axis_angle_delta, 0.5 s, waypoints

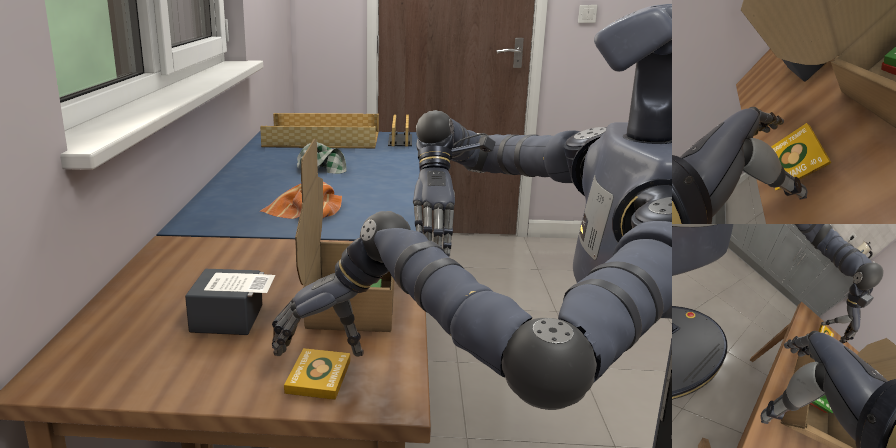R 369 -111 893, -1 0 -100, -2 100 0, 96, tips 15 -13 123, 21 106 124, 4 106 125, -12 107 122, -28 104 102. L 564 202 832, 0 0 -100, -99 11 0, 96, tips 15 12 123, 21 -106 124, 4 -106 125, -13 -107 122, -28 -104 103. Base. Camera 426 1117 1368, 11 -93 -34, -99 -12 -1

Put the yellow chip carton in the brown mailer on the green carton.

right position: 0.0 0.0 0.0; thumb: 0.0 0.0 0.0; index: 0.0 -0.1 0.0; middle: 0.0 0.0 0.0; ring: 0.0 0.0 0.0; little: 0.0 0.0 0.1
left position: 0.1 -0.3 -3.6; rotation: 0.04 -0.13 0.99 0.5; thumb: 0.0 0.0 0.0; index: 0.0 0.0 0.1; middle: 0.0 0.0 0.0; ring: 0.0 0.0 0.0; little: 0.0 -0.1 0.0
base: 0.0 0.0 0.0
